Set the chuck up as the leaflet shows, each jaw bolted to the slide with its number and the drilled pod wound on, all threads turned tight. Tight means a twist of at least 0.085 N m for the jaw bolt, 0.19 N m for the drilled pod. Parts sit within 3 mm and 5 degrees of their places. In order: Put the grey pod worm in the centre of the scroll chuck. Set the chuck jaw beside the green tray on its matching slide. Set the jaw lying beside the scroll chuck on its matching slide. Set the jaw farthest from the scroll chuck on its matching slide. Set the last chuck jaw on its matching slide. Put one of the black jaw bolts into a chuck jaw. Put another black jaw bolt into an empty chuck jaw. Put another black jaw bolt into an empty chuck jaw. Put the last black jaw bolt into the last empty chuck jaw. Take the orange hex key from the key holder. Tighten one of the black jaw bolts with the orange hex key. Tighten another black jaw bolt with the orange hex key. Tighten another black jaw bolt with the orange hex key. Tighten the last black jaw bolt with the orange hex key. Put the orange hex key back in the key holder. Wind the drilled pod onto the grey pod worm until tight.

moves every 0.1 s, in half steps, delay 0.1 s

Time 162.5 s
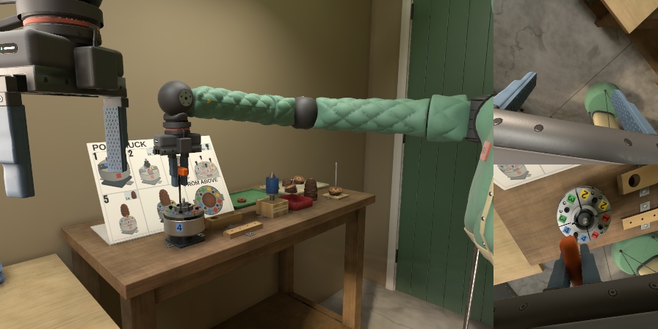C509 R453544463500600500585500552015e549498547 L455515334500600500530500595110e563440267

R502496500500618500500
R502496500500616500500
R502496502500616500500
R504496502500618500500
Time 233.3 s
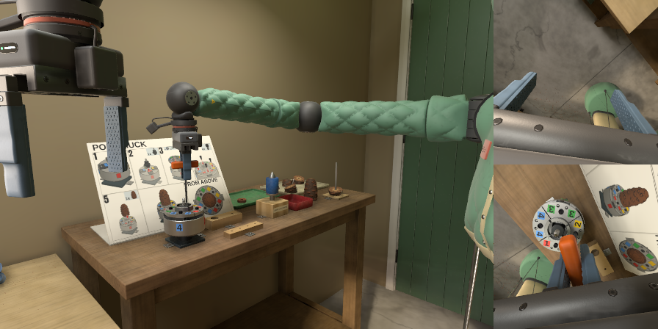C509 R455544481500600500463500593015e556502558 L455515334500600500530500595110e562439267

hold
R502496500500548500500
R502496500500594500500
R502496498500616500500
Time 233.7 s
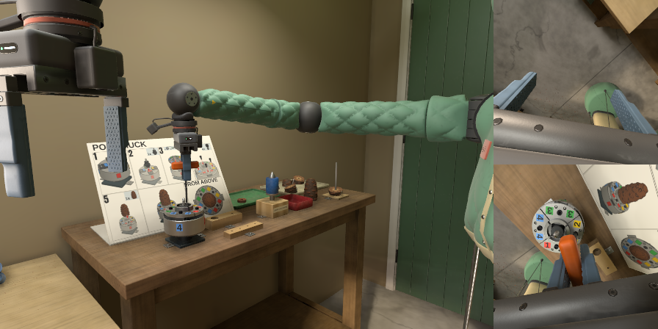C509 R455544481500600500474500597015e556502558 L455515334500600500530500595110e562439267

R502496500500616502500
R502496500500618502500
R502496500498618502500
R502496500498616502500e489504487
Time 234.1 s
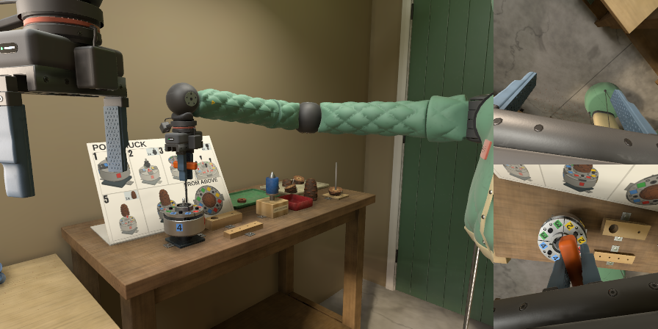C509 R454544481500600500554500584015e555503557 L455515334500600500530500595110e562439267

R500496500500618500500
R500496500500620500500
R502496500500616502500
R502496502498618502500
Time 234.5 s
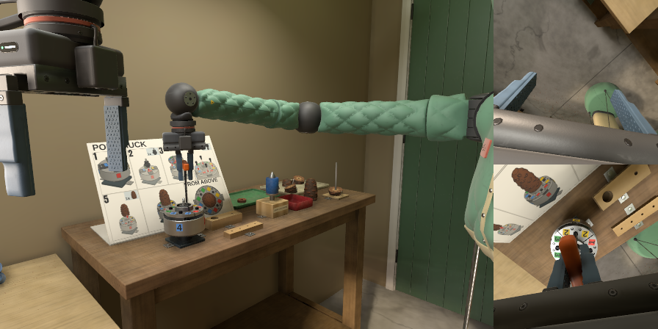C509 R454544481500600500598500518015e555502557 L455514334500600500530500595110e562439267

R500496502498618500500
R500496502498620500500
R502496502500620500500
R502496502500618502500
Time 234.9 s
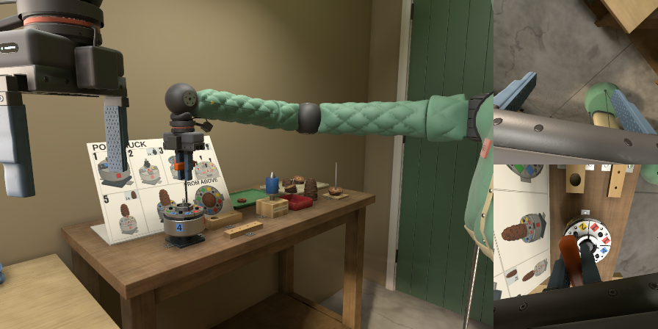C509 R454544481500600500579500439015e555503557 L455514335500600500530500595110e562439267

R502496504500618500500
R502496504500616500500
R502496504500616500500
R504496502500620500500e491502488
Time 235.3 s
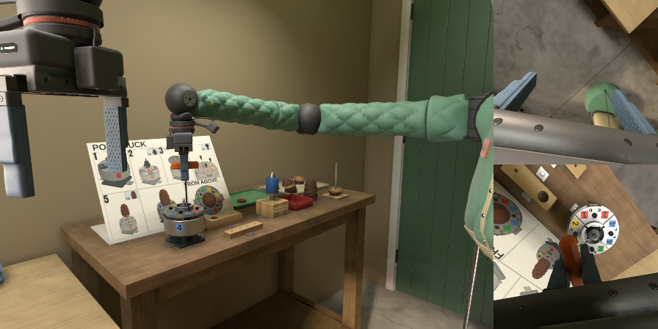C509 R454544481500600500508500400015e555504557 L455515334500600500530500595110e562439267

R504496502500618502500
R504496502500618502500
R504496502500618500500
R504498502498618500500
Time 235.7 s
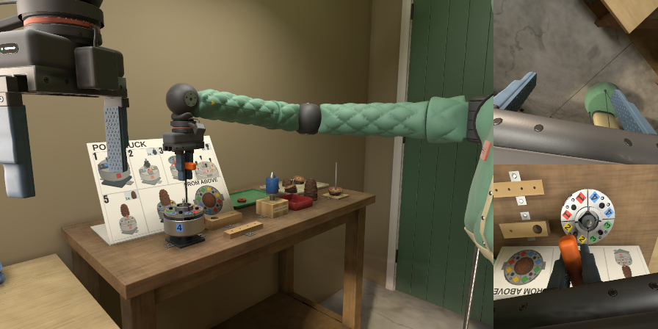C509 R454544482499600500431500428015e555504557 L455514334500600500530500595110e563440267

R504498502498618500500
R504496502498616500500
R504492500500576500500
R504486500500528500500
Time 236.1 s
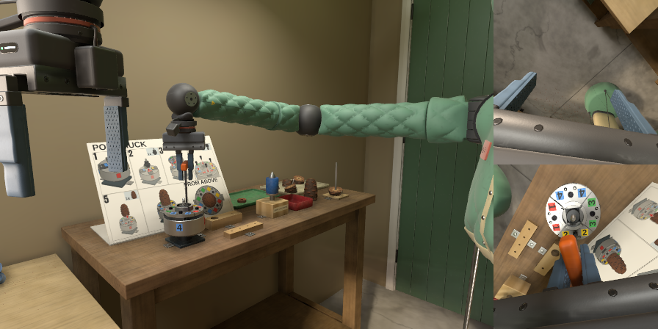C509 R454544482500600500400500502015e555505558 L455514334500600500530500595110e563440267

R502484500500466500500
R502488502500418500500
R502494502500394500500
R502496502500388500500
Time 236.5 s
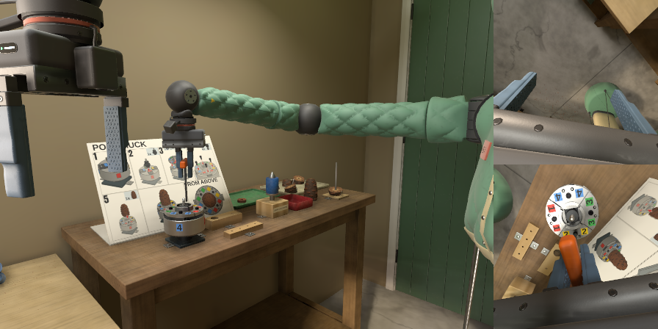C509 R454542481500600500401500489015e555504557 L455515334500600500530500595110e563440267

R502498502500388500500
R502498500500386500500
R502498500500386500500
R502496500500386500500
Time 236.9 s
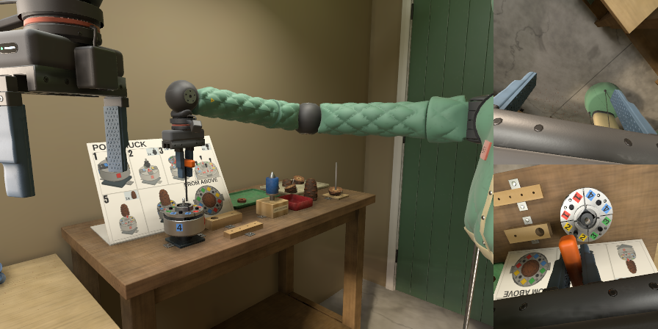C509 R454542482500600500439500421015e555503557 L455515334500600500530500595110e562440267

R502496500500384500500
R502496500498386500500
R504498500498384500500
R504498500500384500500
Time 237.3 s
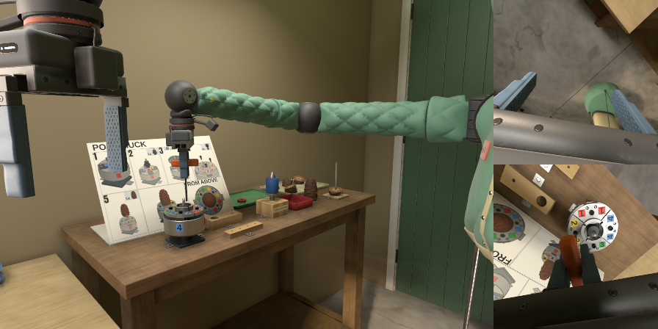C509 R454542481500600500526500403015e555503557 L455515334500600500530500595110e563440267

R504498500500386502500
R504496500500386500500
R504496500500386500500
R504496500500384500500
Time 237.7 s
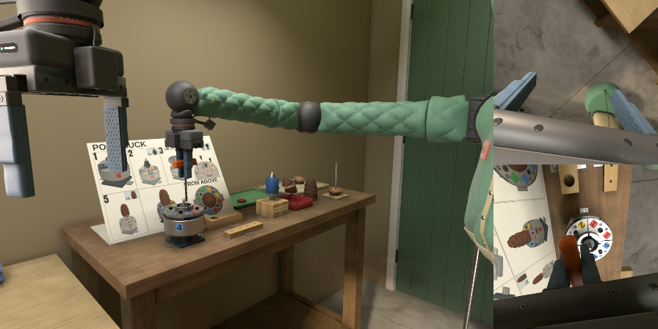C509 R454542481500600500583500444015e555502557 L455515334500600500530500595110e563440267

R504496500500386500500
R506496502500386500500
R506496502500384500500
R504496504500386500500
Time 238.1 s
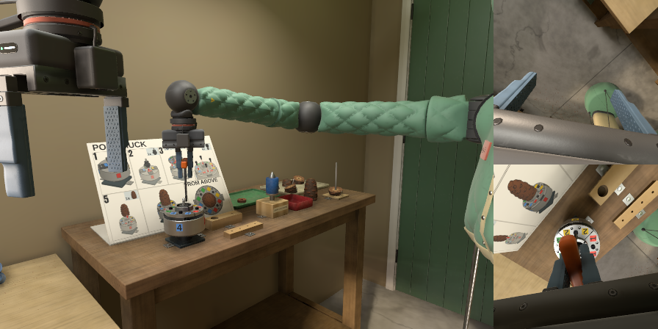C509 R454542481500600500598500522015e555502557 L455515334500600500530500595110e563440267

R504496502500386500500
R504496502500384500500
R504496502500386500500
R504496502500384500500
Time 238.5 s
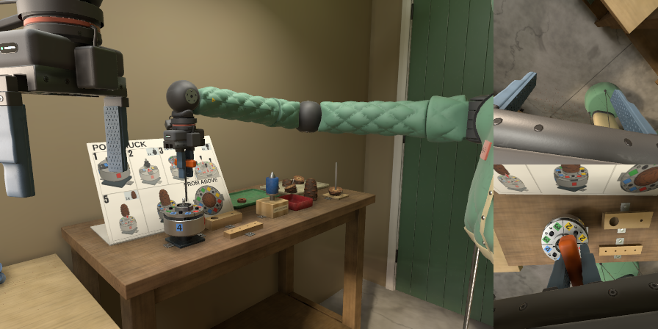C509 R454542481500600500551500586015e555502558 L455514334500600500530500595110e563440267

R504496504500386500500
R502496504500386500500
R502500504500412500500
R502508500500470500500
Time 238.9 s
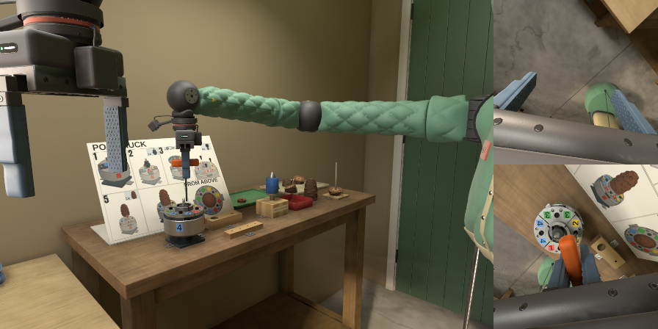C509 R454542481500600500464500593015e556502558 L455514334500600500530500595110e563440267

R504510500500512500500
R504506500
hold
hold
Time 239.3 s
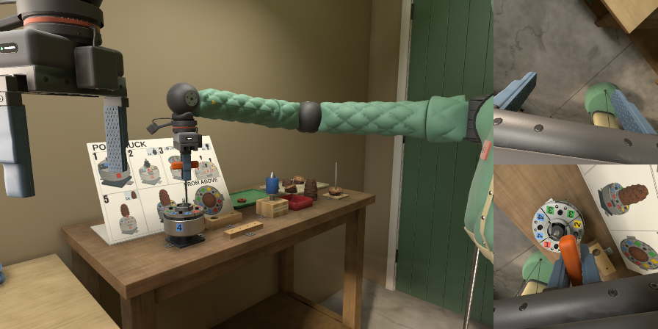C509 R454544481500600500464500593015e556502558 L455515334500600500530500595110e562440267

hold
R502496502500546500500
R502496500500594500500
R502496500500616500500
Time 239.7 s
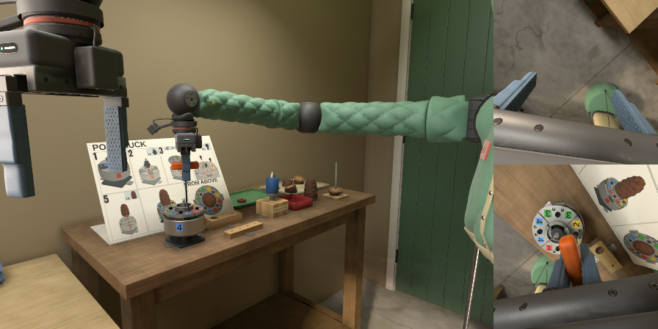C509 R454544481500600500484500599015e556502558 L455515334500600500530500595110e563440267

R502496500500616500500
R502496500498616502500
R502496500500618502500
R502496500500616502500
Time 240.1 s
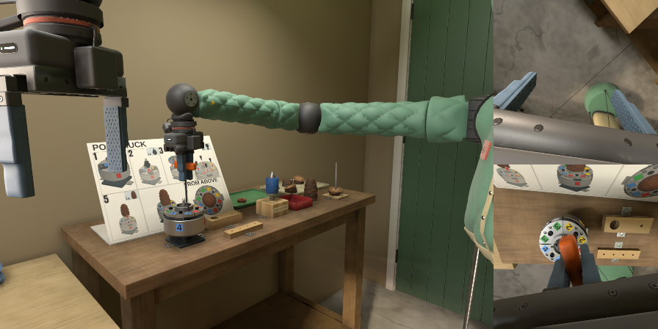C509 R454544481500600500562500578015e555503557 L455515334500600500530500595110e563440267

R502496500500618500500
R500496500498618500500
R500496500498616500500
R502496502498620502500
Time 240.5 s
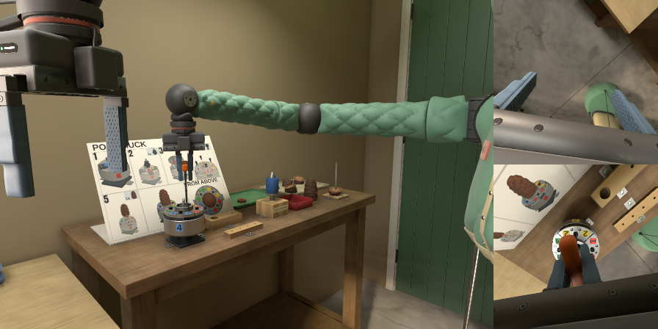C509 R454544481500600500600500507015e555504557 L455515334500600500530500595110e563440267

R502496502500616502500e491502488
R502496502500616500500
R500496502500616500500
R502496502500616500500
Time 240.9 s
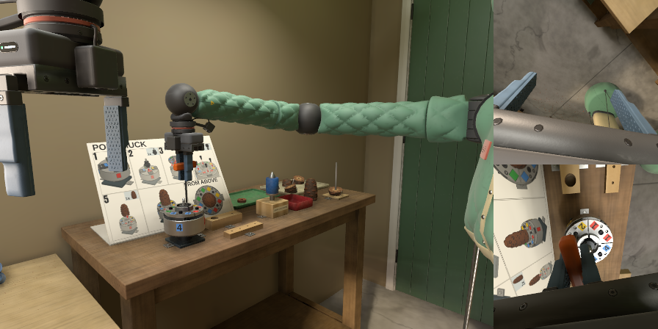C509 R454544481500600500565500424015e555503557 L455515334500600500530500595110e563440267

R502496504498618502500
R502496504500618502500
R502496504500618500500
R502496502500618500500
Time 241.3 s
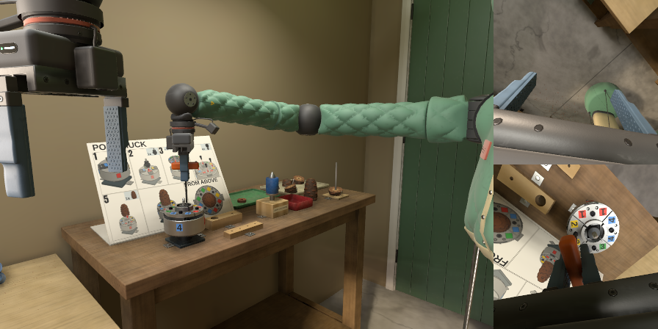C509 R454544481500600500497500400015e555504557 L455514334500600500530500595110e562440267

R504496502500618500500
R504496502500620502500
R504496502500618500500
R504496502498616500500
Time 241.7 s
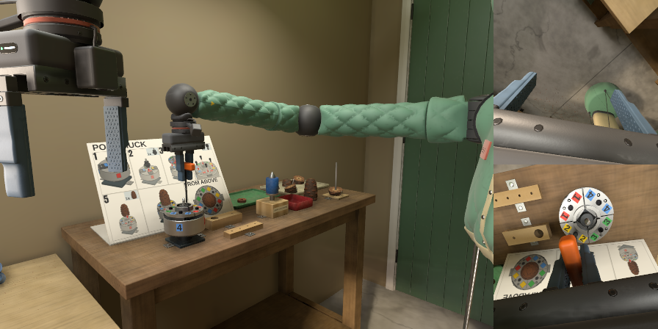C509 R454544482500600500423500436015e555505557 L455515334500600500530500595110e562440267

R504496502500616500500
R506496502500614500500
R504490502500578500500
R504484502498530500500
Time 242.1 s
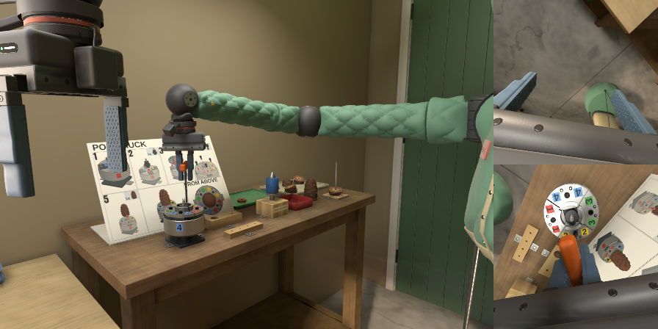C509 R454544482500600500401500514015e555506557 L455515334500600500530500595110e563440267

R502486502500466500500
R502492502500418502500
R502496500500394500500
R502496500500388500500
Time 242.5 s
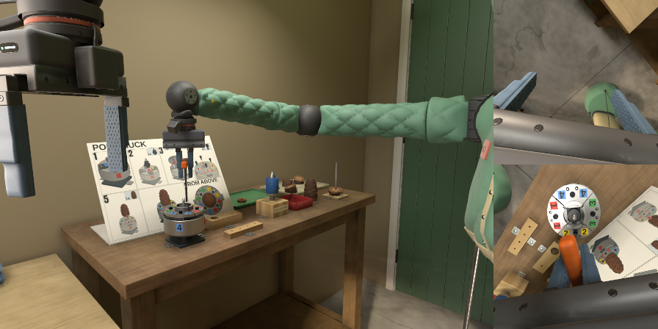C509 R454542482500600500402500479015e555505557 L455514334500600500530500595110e563440267

R500498500500386500500
R500496500500386502500
R502496500500384502500
R502494500500384500500
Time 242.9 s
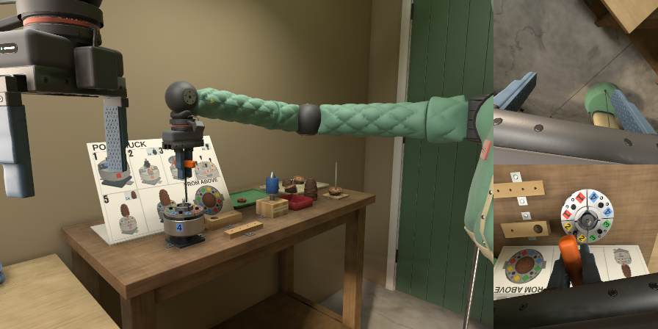C509 R454542481500600500457500410015e555504557 L455515334500600500530500595110e562440267

R502496500500386500500
R502496500500384500500
R504498500500386500500
R504496500500388500500
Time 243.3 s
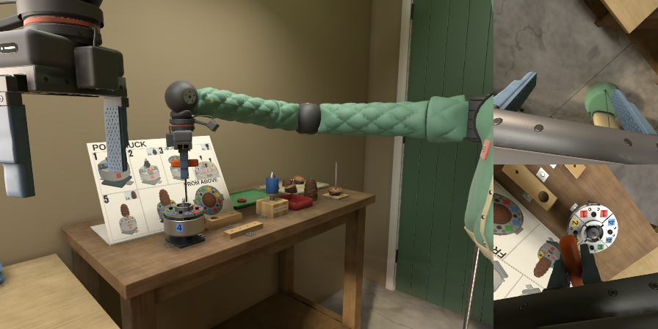C509 R453542481500600500527500404015e555504557 L455515334500600500530500595110e562440267

R504496500500386500500
R504496500498386500500
R504498500498384500500
R506498502500384500500
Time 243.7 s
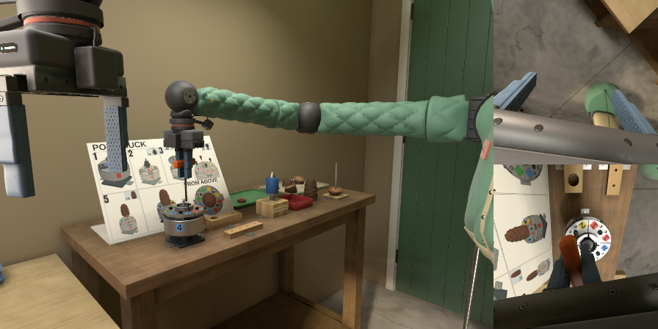C509 R454542481500600500592500462015e555503557 L455515334500600500530500595110e562440267

R506496502500386500500
R504496502500384500500
R504496500500386500500
R504496502500388500500
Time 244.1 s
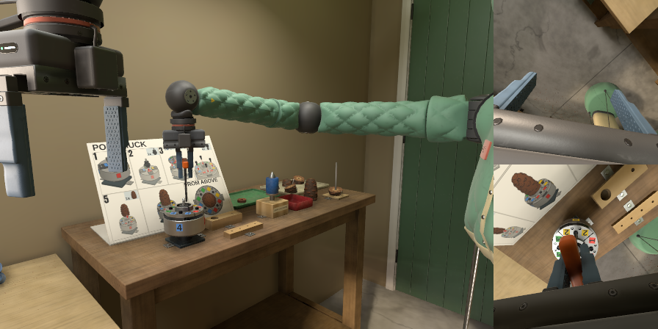C509 R454542481500600500591500542015e555502557 L455514334500600500530500595110e562440267

R504496502500388500500
R504498504500384500500
R504498502500382500500
R504496502500386500500
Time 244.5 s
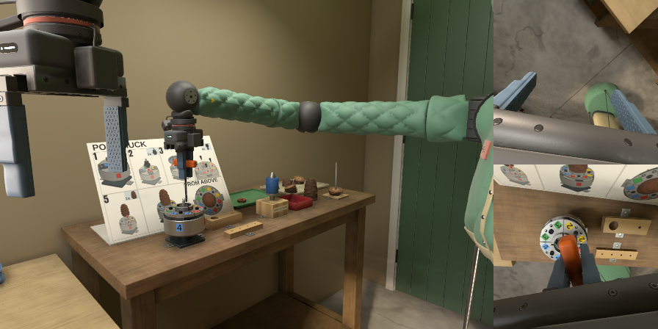C509 R454542481500600500532500595015e555502557 L455515334500600500530500595110e562440267

R504496502500386500500
R504496504500386500500
R502500504500414500500
R502506502500470500500
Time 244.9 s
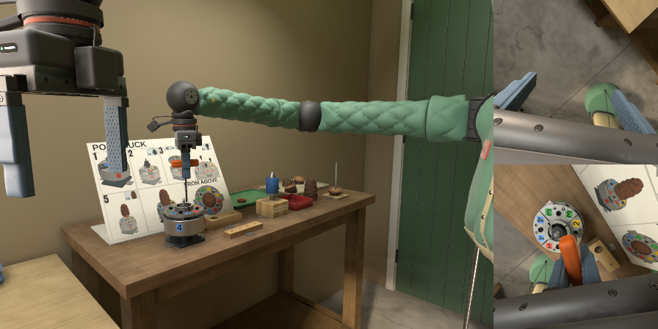C509 R454542481500600500464500593015e555502558 L455515334500600500530500595110e562440267

R504510500500510500500
R504506500500516500500
hold
hold
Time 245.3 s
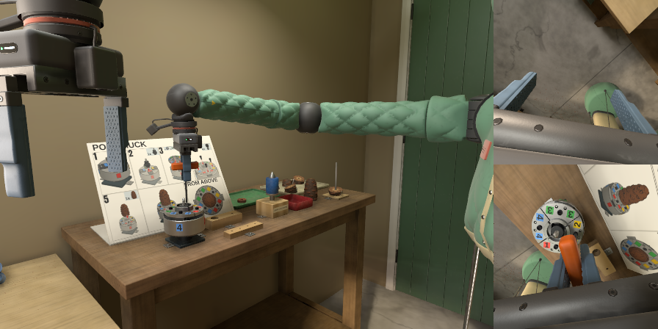C509 R454544481500600500464500593015e555503558 L455515334500600500530500595110e562440267

R504496500498546500500
R504496500498592500500
R502496500500614500500
R502496500500616500500
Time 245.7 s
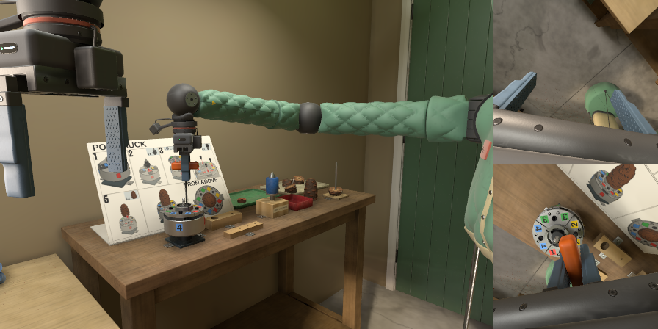C509 R454544481500600500504500600015e556503558 L455515334500600500530500595110e562440267

R502496500500616500500
R502496500498614502500
R502496500500616502500
R502496500500614500500
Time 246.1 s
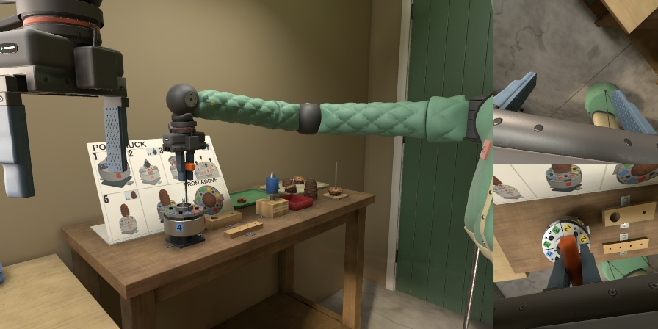C509 R454544481500600500582500558015e555504557 L455514334500600500530500595110e562440267

R500496500500618500500
R500496502498616500500
R500496502498616502500
R502496502500616502500
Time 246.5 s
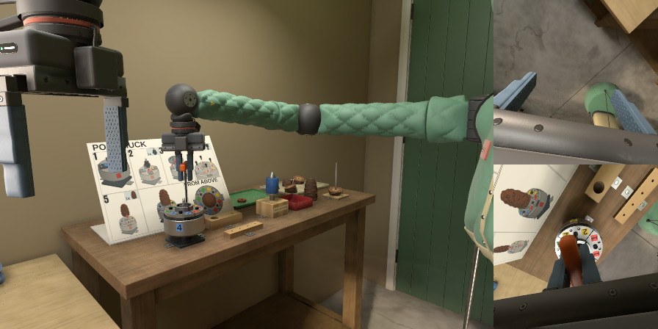C509 R454544481500600500599500488015e555504557 L455515334500600500530500595110e562440267

R502496502500614500500
R500496502500618500500
R502496504500618500500
R502496504500616500500
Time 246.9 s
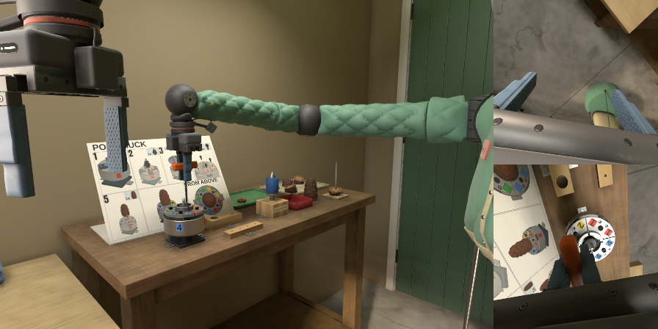C509 R454544481500600500559500419015e555505557 L455515334500600500530500595110e563440267

R502496504500614502500
R502496504500616500500e491504486
R502496504500616500500
R504496502500616500500
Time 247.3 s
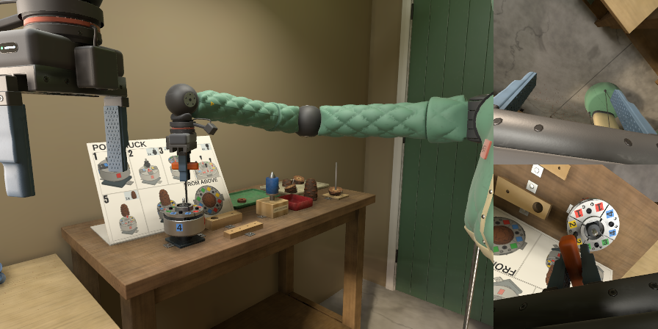C509 R454544482500600499470499405015e555505557 L455514334500600500530500595110e562439267

R504498502500616500500
R504498502500616500500
R504498502500616500500
R504498502500610500500
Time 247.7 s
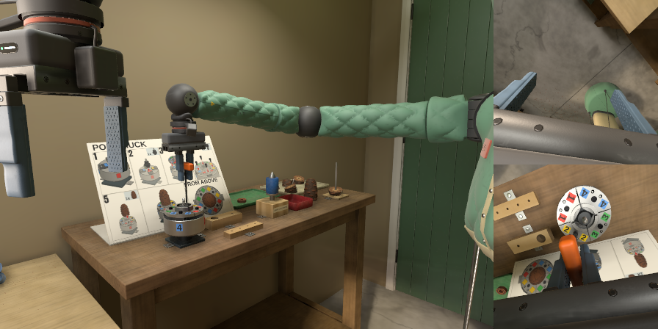C509 R454544482500600500410500456015e555507557 L455514334500600500530500595110e562439267

R504498502500574500500
hold
R504498502500508500500
hold
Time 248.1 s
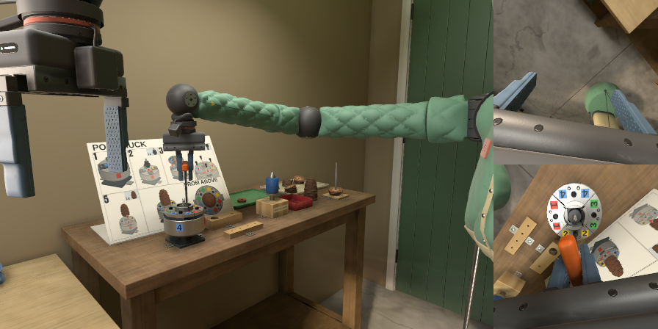C509 R454544482500600500401500485015e555507557 L455515334500600500530500595110e562439267

hold
R502498502500494500500
R502496502500486500500
R502496502500488500500
R504490500
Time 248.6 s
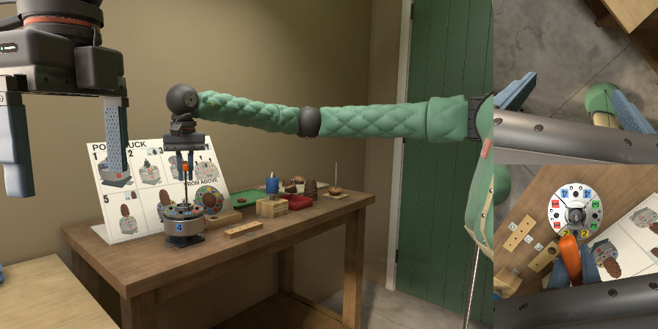C509 R454544482500600500402500479015e555507557 L455515334500600500530500595110e562439267

R504480500
R504468502500494500500
R513470511500464500500
R523476521500430500500
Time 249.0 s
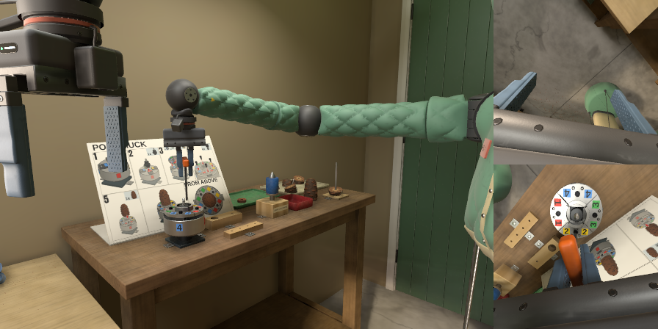C509 R454540482500600500403500475015e555505557 L455515334500600500530500595110e562439267

R532490528500404500500
R536496532500390500500
R536504534500384500500
R536506532498384500500
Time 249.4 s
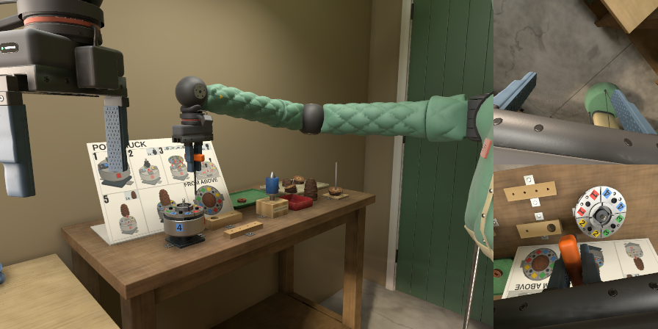C509 R461539489500600500451500413015e561504565 L455514335500600500530500595110e562439267

R536508532500384500500
R536508532500386500500
R536510532500382500500
R536512532500384498500
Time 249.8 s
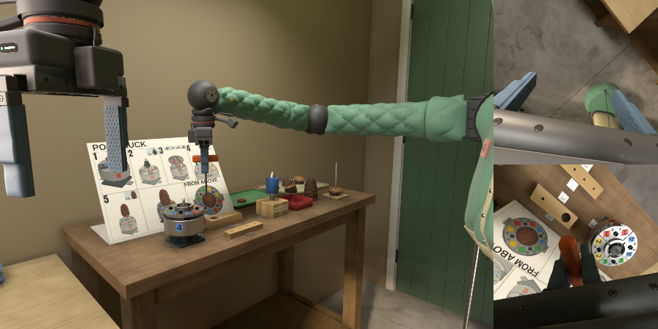C509 R467541494499600500520500402015e566505571 L455515334500600500530500595110e562439267

R536514532500384500500
R536514532500384500500
R536514532500384500500
R536514534500382500500
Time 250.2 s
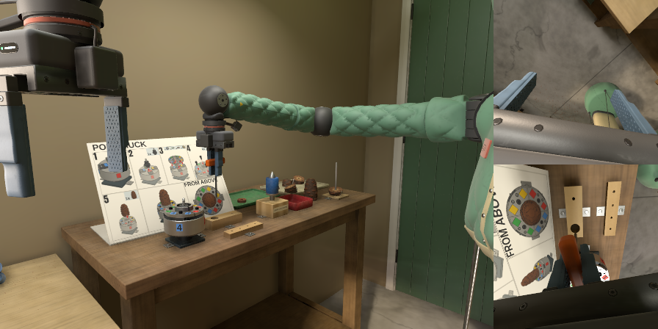C509 R474545500500600500586501448015e572507577 L455514334500600500530500595110e562439267

R538516534500382498500
R536518532500384498500
R534522530500392500500
R529522526498406500500
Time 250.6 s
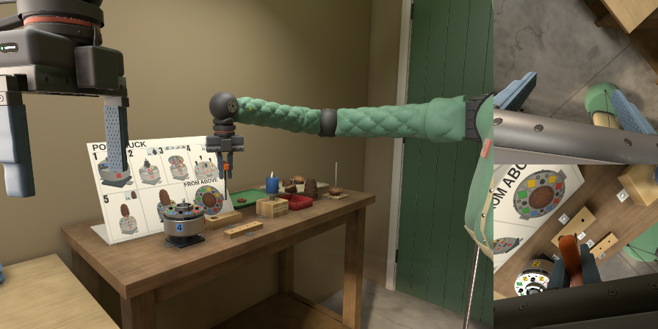C509 R481549507500600500596500528015e579509584 L455514334500600500530500595110e562439267

R523520519500430500500e515510511
R515518513500454500500e502506502
R508510506500478500500
hold
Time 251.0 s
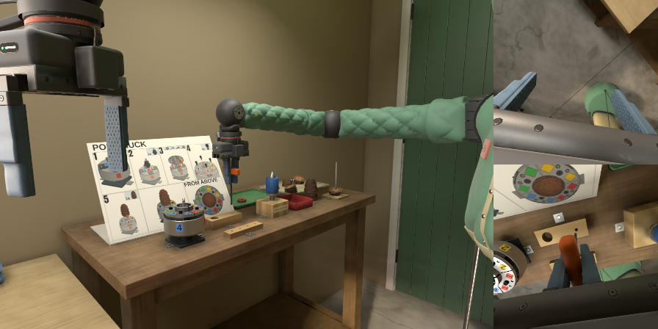C509 R485554510500600500574500567015e584510588 L455515334500600500530500595110e562440267

hold
R502496502
R502500502
R504510502
R504522502
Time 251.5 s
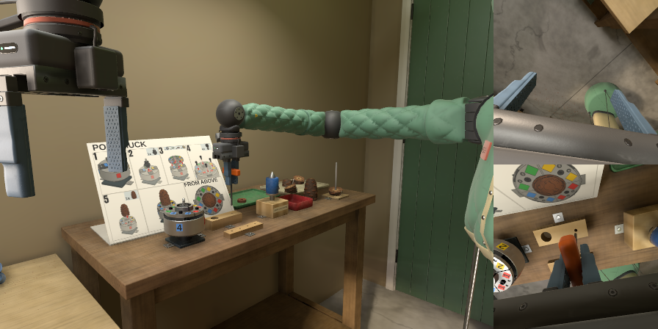C509 R485554510500600500573500568015e584510588 L455514334500600500530500595110e562440267

R504526502
R502522502
R504516500
R504514500
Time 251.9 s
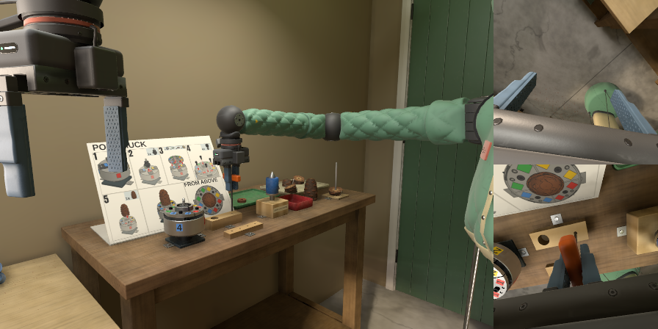C509 R485559511500600500574500568015e585513588 L455515334500600500530500595110e562440267

R502518500
R502522502
R502522502
R502520502
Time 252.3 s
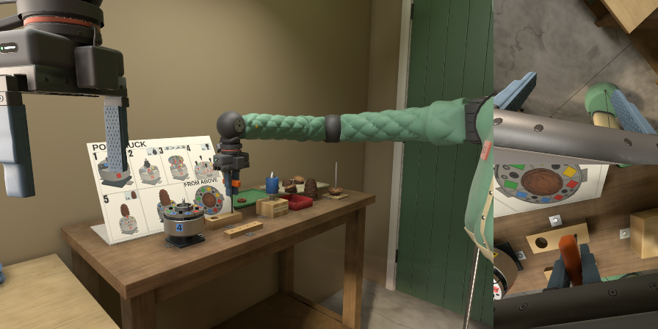C509 R485564510500600500574500568015e585516588 L455515334500600500530500595110e562440267

hold
R504502500
hold
hold
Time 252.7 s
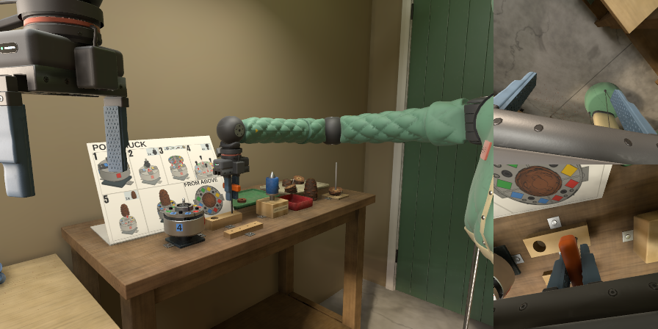C509 R485566510500600500574500568015e585516588 L455514334500600500530500595110e562440267

R502498502500500500540
R502498502500500500540
R502498502500500500540
R502498502500500502540
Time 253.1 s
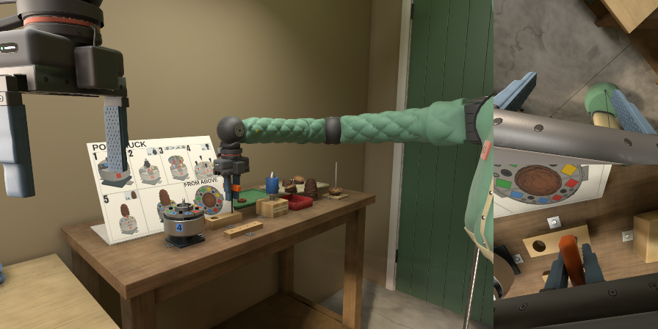C509 R485566510500600500574500568031e585516588 L455514334500600500530500595110e562440267

R502498502500500502527
hold
hold
hold
